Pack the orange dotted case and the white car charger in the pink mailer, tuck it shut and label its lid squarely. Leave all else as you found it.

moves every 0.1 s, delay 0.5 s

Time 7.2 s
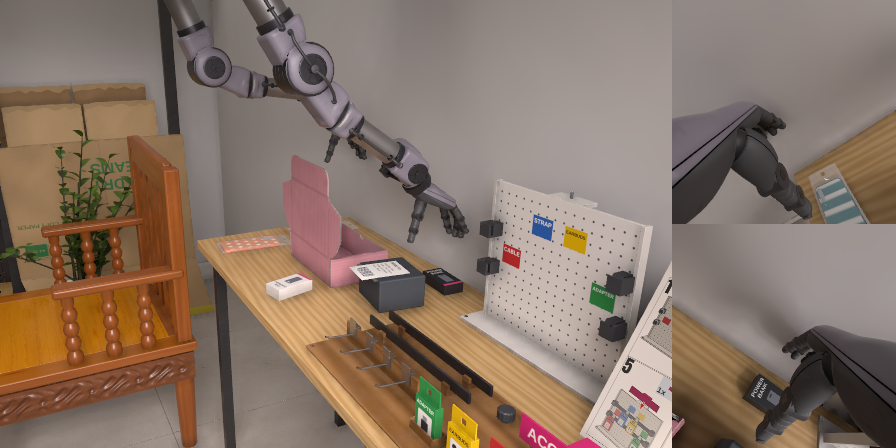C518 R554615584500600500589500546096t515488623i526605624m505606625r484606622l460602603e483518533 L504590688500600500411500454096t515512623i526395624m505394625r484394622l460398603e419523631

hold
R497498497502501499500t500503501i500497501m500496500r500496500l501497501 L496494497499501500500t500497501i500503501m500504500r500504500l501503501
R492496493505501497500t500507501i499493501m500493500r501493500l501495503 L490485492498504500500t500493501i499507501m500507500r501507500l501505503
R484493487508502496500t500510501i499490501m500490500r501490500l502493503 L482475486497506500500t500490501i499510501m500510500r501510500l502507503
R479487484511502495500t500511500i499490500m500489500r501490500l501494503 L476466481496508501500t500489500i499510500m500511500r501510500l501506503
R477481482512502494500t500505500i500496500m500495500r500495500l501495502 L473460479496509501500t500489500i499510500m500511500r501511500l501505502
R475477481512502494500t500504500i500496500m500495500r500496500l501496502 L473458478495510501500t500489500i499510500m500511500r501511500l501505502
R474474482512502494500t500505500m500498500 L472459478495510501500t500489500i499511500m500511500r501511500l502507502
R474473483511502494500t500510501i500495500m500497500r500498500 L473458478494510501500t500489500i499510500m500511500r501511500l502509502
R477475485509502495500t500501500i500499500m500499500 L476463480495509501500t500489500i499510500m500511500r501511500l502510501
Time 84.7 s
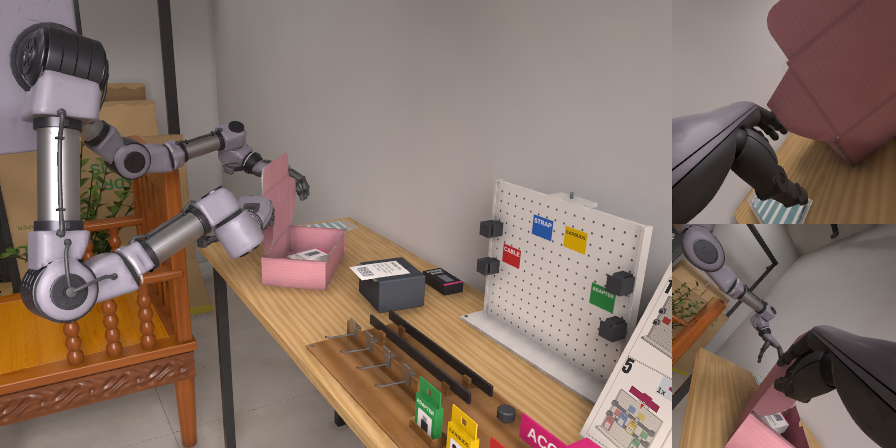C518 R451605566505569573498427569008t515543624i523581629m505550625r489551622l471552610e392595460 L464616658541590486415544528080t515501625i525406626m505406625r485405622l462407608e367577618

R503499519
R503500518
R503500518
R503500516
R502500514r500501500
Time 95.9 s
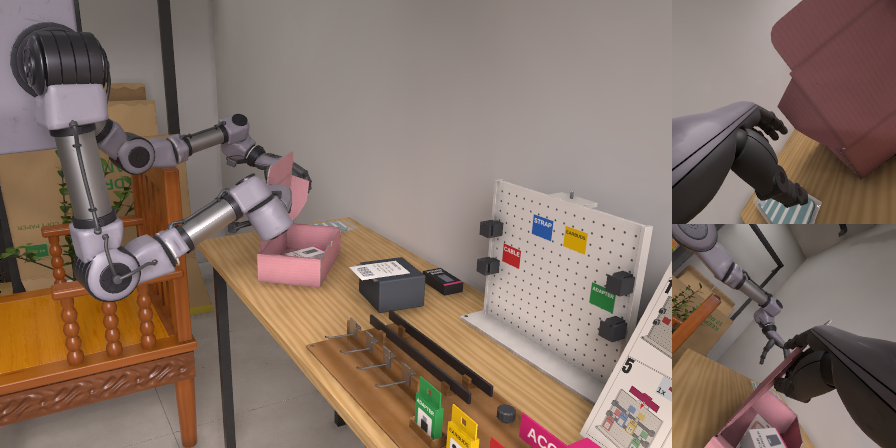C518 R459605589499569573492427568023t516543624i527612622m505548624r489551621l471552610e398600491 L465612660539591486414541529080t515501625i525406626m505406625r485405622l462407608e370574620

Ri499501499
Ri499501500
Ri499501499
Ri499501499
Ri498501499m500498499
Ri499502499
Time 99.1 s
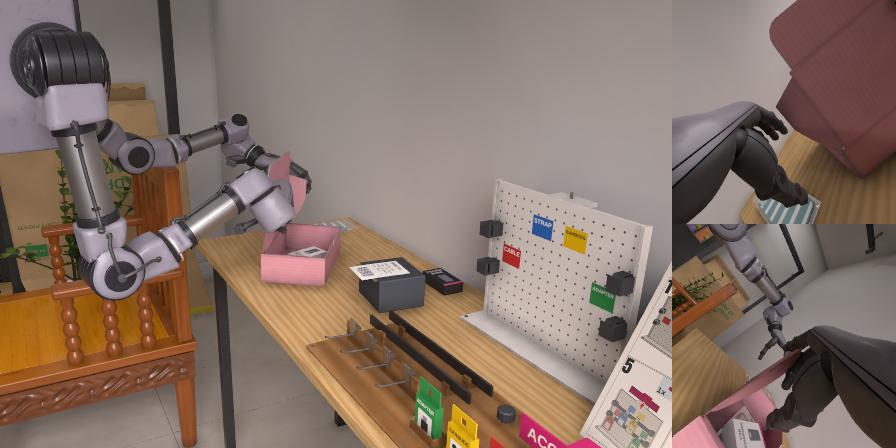C518 R463604588514569571471435570061t508501624i526609623m505546623r491523584l476526586e400600492 L465612660539591486414541529080t515501625i525406626m505406625r485405622l462407608e370574620

R496500486i499500500m500499500r500501496l500500496
R497500492i499493502m500494495r500501496
Rr500502496l500500496
Rr500502497l500500496 L500499501
Ri500499501r500502497
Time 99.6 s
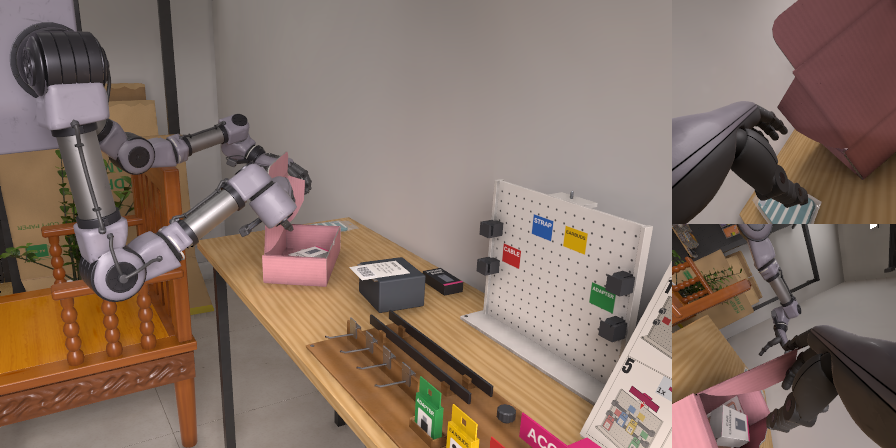C518 R465603585523568570460442570062t508501624i526610623m505547622r490524577l476525580e401600491 L465612660539591486414541529080t515501625i525406626m505406625r485405622l462407608e370574620

R500500497m500499499r500502497l500500497
R498500490r500502497l500501497
R496500482r500502497l500501497
R494500477r500502497l500501497
R495500477499500501500r500502497l500501497
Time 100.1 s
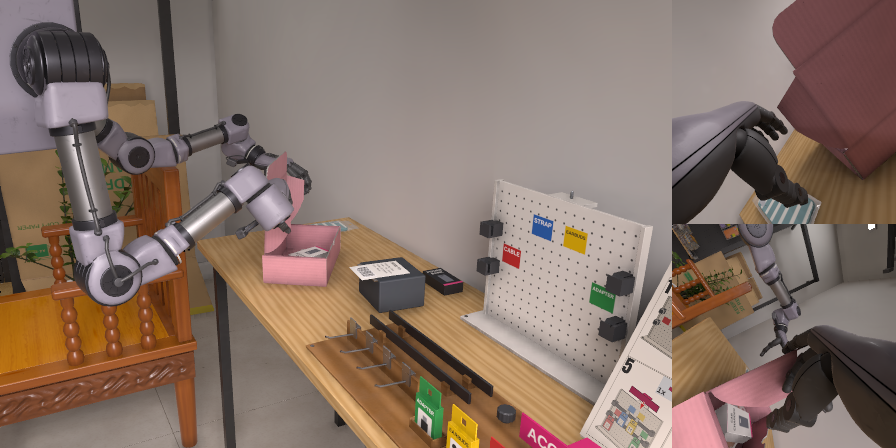C518 R464603582523568570460441570056t508501624i526604624m505541618r490527571l476525574e401600486 L465612660539591486414541529080t515501625i525406626m505406625r485405622l462407608e370574620

R498499480498501503500r500502497l500501497
R502497485496501506500r500502497l500501497
R507494489494503510500r500503497l500501497
R511493492492504513500l500501497
R512493494491504514500r500503498l500501497
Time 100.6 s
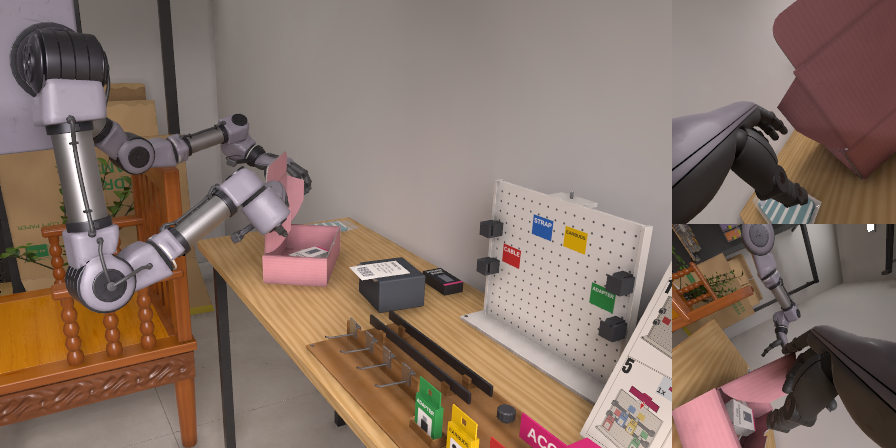C518 R462603575523568569460442571055t508501624i526603625m505540617r490530566l476526570e401599477 L465612660539591486414541529080t515501625i525406626m505406625r485405622l462407608e370574620

R512493494491504515500r500503498l500502497
R512493494491505515500r500503498l500502497
R512493494491505514500r500502498
R510494495492504512500l500502497
R508496496494503509500r500501499
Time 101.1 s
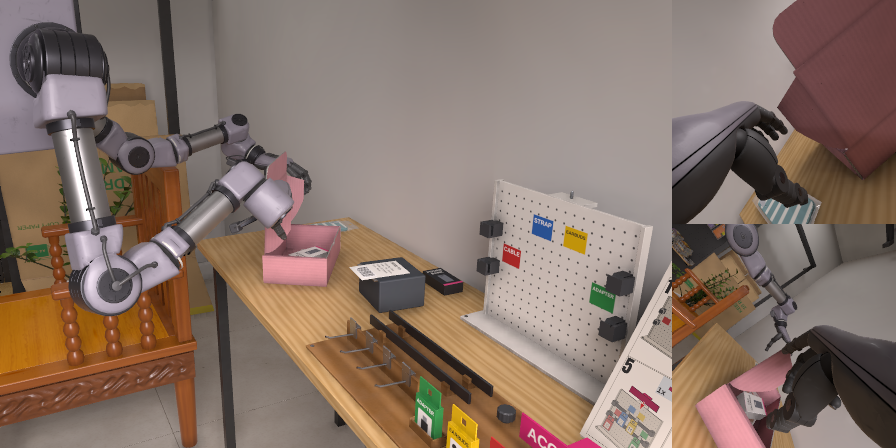C518 R464601568514578561472444578055t508501624i526603625m505540617r489534562l475528565e407596468 L465612660539591486414541529080t515501625i525406626m505406625r485405622l462407608e370574620

R505498498497501505500l500502497
Rl500502498
Rl499502498
R499500500l499502498
R500500503l499502498
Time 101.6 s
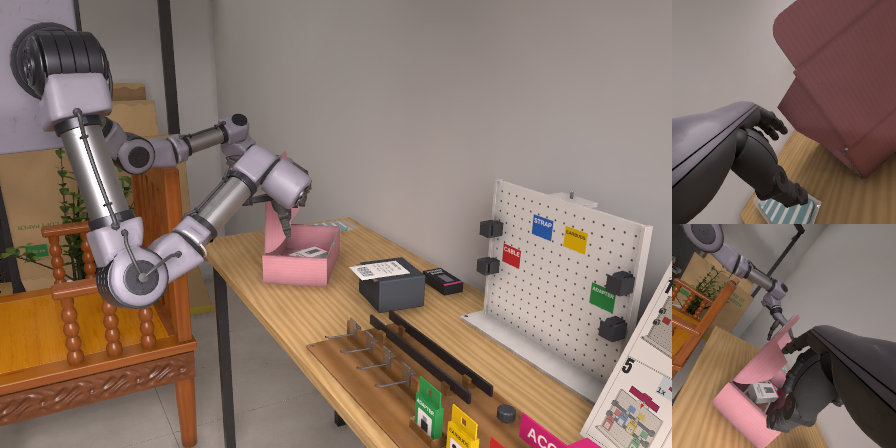C518 R469598564498588548491452587055t508501624i526603625m505540617r489537559l474531560e417594469 L465612660539591486414541529080t515501625i525406626m505406625r485405622l462407608e370574620

R503499513498500500500l499502498
R506497525495500499500l500502498
R507496534494500499500
R507498535494500499500
R505508528495500500500
R502518517496500500500
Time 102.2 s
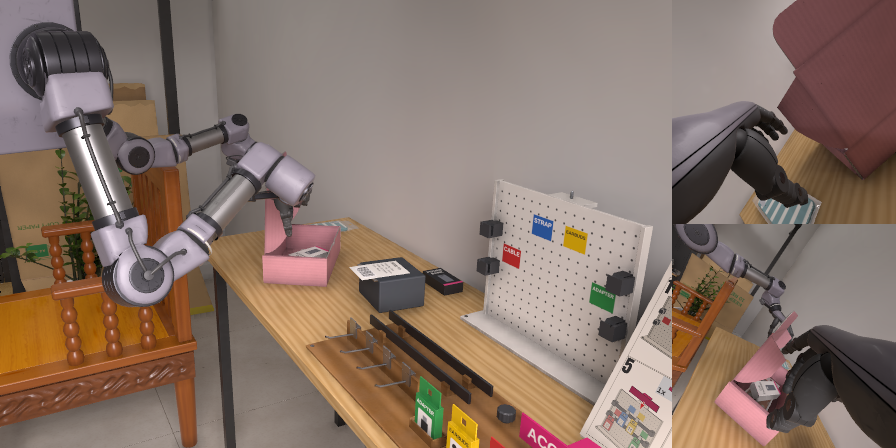C518 R470597564496588547493453588055t508501624i526603625m505540617r489538559l474534556e419594470 L465612660539591486414541529080t515501625i525406626m505406625r485405622l462407608e370574620

R499526506
R499525497
R498517487
R498507479
R497501476
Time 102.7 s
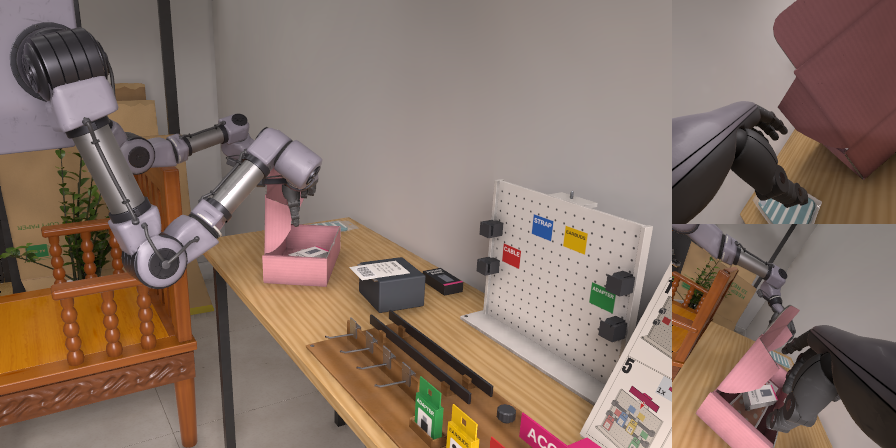C518 R473598579497592539493461592055t508501624i526603625m505540617r489538559l473536554e418596498 L465612660539591486414541529080t515501625i525406626m505406625r485405622l462407608e370574620

R495500477
R493500480
R492500483
R495500490
hold
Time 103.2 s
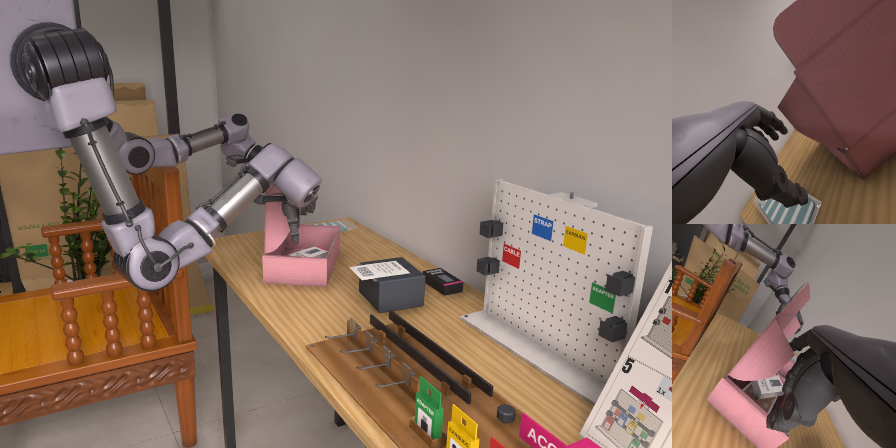C518 R473607576497593537493462592055t508501624i526604625m505540617r489538559l473536554e415597494 L465612660539591486414541529080t515501625i525406626m505406625r485405622l462407608e370574620

hold
hold
hold
R494500495
R488500492500501500500
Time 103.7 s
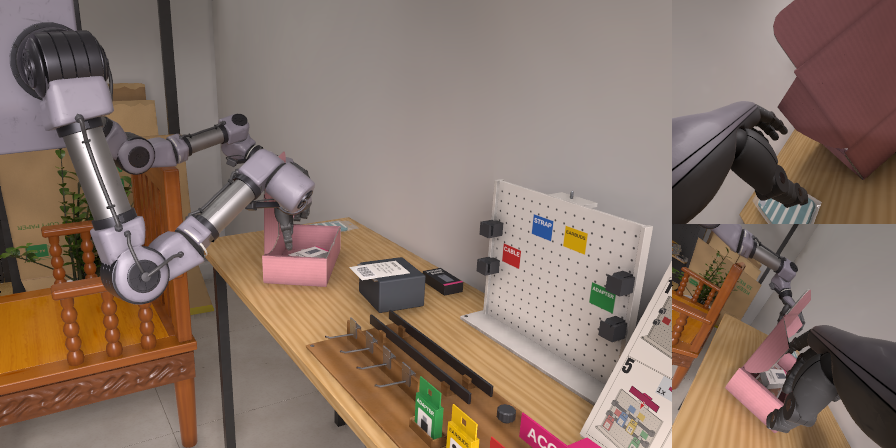C518 R470607566497593537493463592055t508501624i526604625m505540617r489538559l473536554e414597481 L465612660539591486414541529080t515501625i525406626m505406625r485405622l462407608e370574620

R485499490
R488496491
R495488493
R501480494
R503478496502500500500
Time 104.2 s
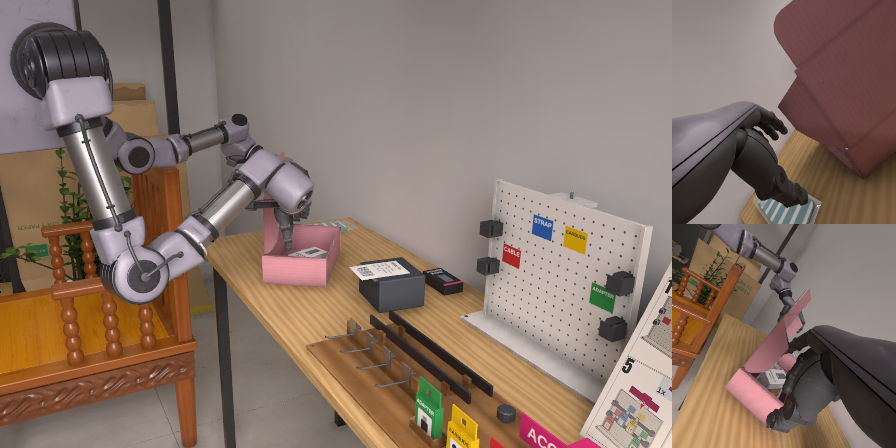C518 R469607566497593537493462592055t508501624i526604625m505540617r489538559l473536554e414597480 L465612660539591486414541529080t515501625i525406626m505406625r485405622l462407608e370574620

R500482497505500500500
R493494499511500500500
R487505501516500500500
R484511503518501500500
R484511504518502500500
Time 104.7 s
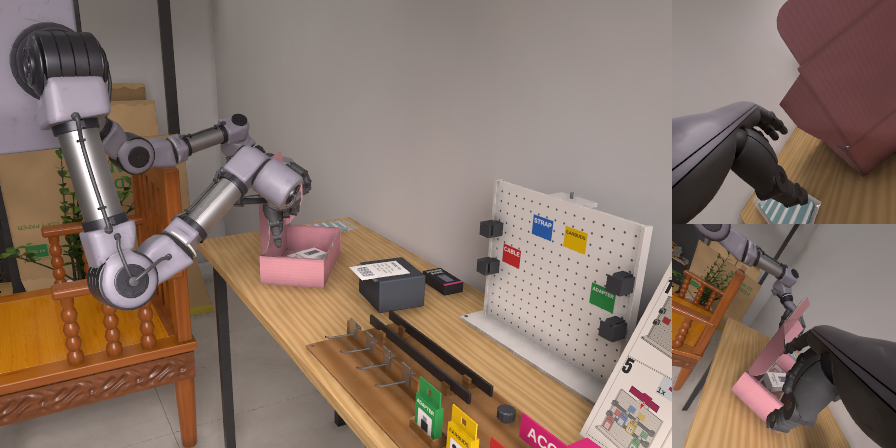C518 R465602562497593537494463593055t508501624i526604625m505540617r489538559l473536554e412596474 L465612660539591486414541529080t515501625i525406626m505406625r485405622l462407608e370574620

R485511504518501500500
R486511504517501500500
R488511508511501500500
R490510514
R494506512
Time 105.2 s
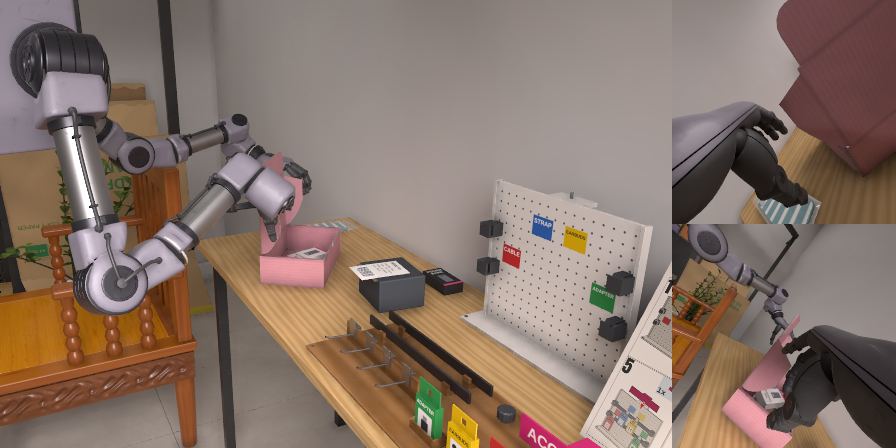C518 R461600562498583555494445583055t508501624i526603625m505540617r489538559l473536554e409594462 L465612660539591486414541529080t515501625i525406626m505406625r485405622l462407608e370574620

hold
R501500499500500500500
R500500499
hold
Rt501509500m500511506r500499505l500499504
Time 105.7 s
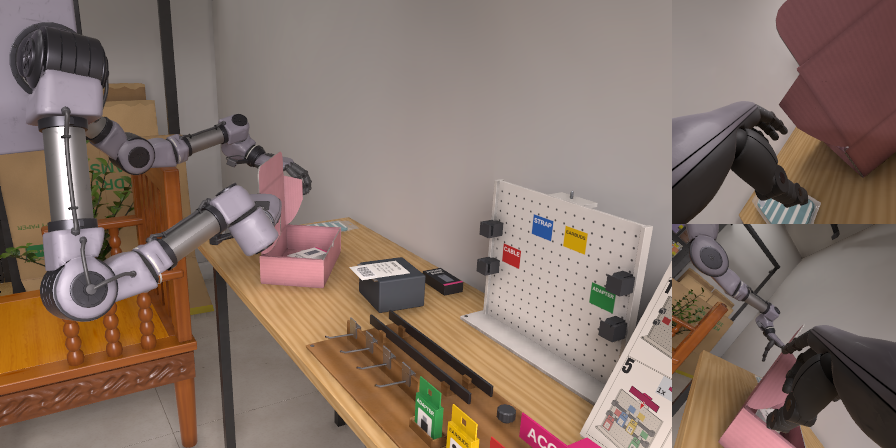C518 R454605567499569572495428569055t508501624i526603625m505540617r489538559l473536554e399595460 L465612660539591486414541529080t515501625i525406626m505406625r485405622l462407608e370574620

Rt504524501r500500507l500500506
Rt504522502m500510506r500500507l500500506
Rt503519501r500501508l500501506
Rt503518500m500502501r500501508l500501507
Rt503515499r500502508l500501507
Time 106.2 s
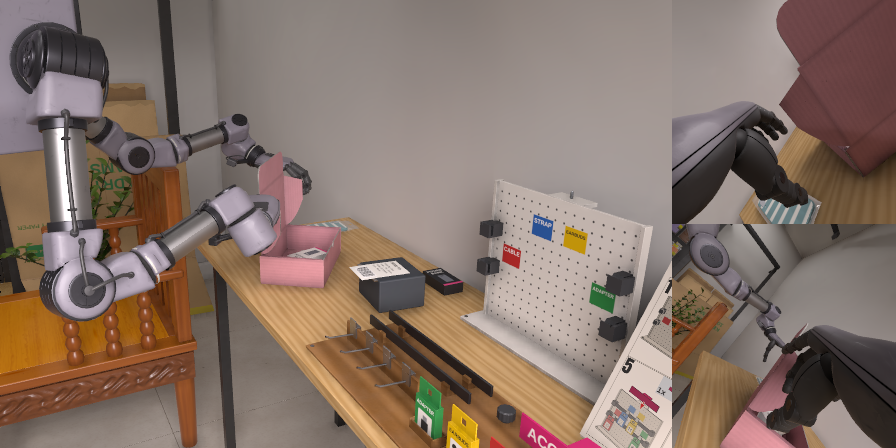C518 R454605568499569573496427569055t508501624i526603625m505540617r489538559l473536554e398596462 L465612660539591486414541529080t515501625i525406626m505406625r485405622l462407608e370574620

Rt502511499r500502508l500502507
Rr500503508l500502506
Rr500502507l500501505
Rr500501506l500500504
Rr500500504l500500504
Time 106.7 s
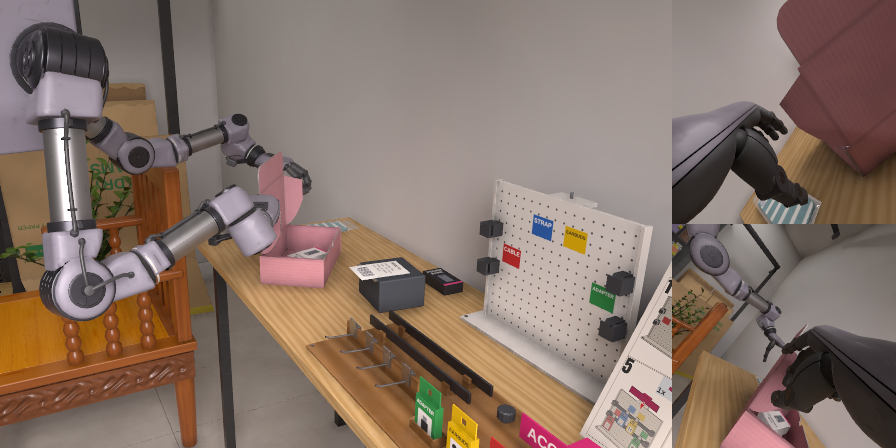C518 R454605568499569573495427569034t512528625i526603625m505552624r489538570l473536563e398596462 L465612660539591486414541529080t515501625i525406626m505406625r485405622l462407608e370574620

Rr500499504l500500504
Rr500499504l500500503
Rr500499504l500499503 L499500500
R496500501500501499500r500500504l500500503 L496501501500499499500
R493500502500503497500r500500504l500500503 L493501500499498497500
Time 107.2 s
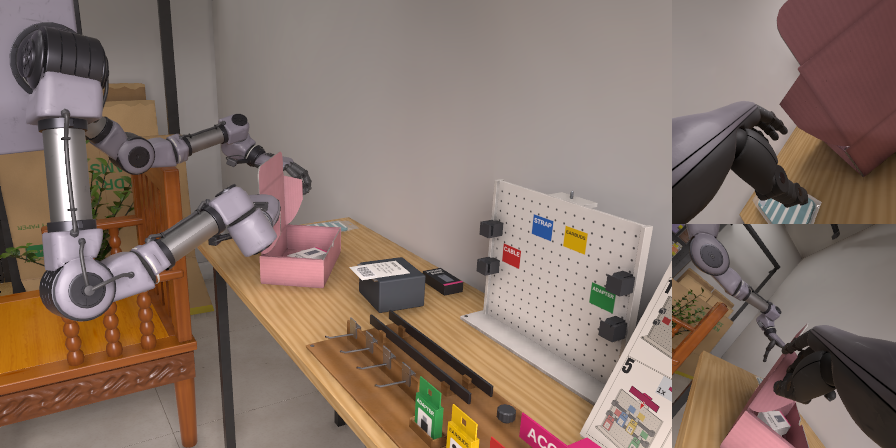C518 R454605568499569573495427569024t514539624i526603625m505552624r489541582l473538573e398596462 L465612660539591486414541529080t515501625i525406626m505406625r485405622l462407608e370574620

R493500507r500500504l500500503 L492501493
R498500512r500500504l500500503 L494500486500499499500
R504499517r500500504l500500503 L498499481
R505500519r500500504l500500503 L499500481
R503500518r500500504l500500503 L497500482
R502500517r500501504l500500503 L496500482
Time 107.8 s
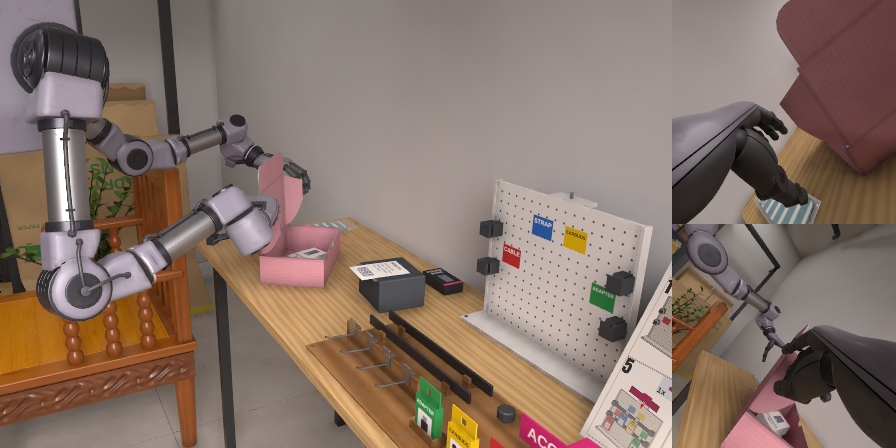C518 R453605569502569573495428569024t514539624i526603625m505552624r489540589l473537579e395596464 L464612660541590486414543528080t515501625i525406626m505406625r485405622l462407608e368576619

R503500514r500501504l500501503 L498500484
R502500513r500501504l500501503 L499501486i500499500
R502500511m500503501r500501504l500501503 L499500490
R501500508m500506503r500501504l500501503 L498500493
R501500506m500509504r500501504l500501503 L499500494
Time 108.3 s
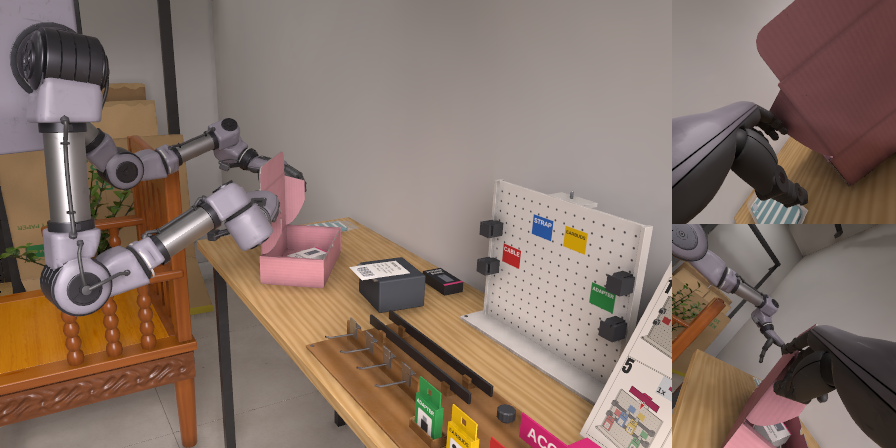C518 R453605577503569573495427569024t514539624i526603625m505552624r489540596l473537584e392599476 L462612652542590487414544527080t515501625i525406626m505406625r485405622l462407608e364583612

R501500504m500512505r500501504l500501503
Rm500513505r500502504l500501503 L500501496i500498499
Rm500513505r500502504l500501503
Rm500509504r500502504l500501503
Rm500504502r500502504l500502503 L500500498
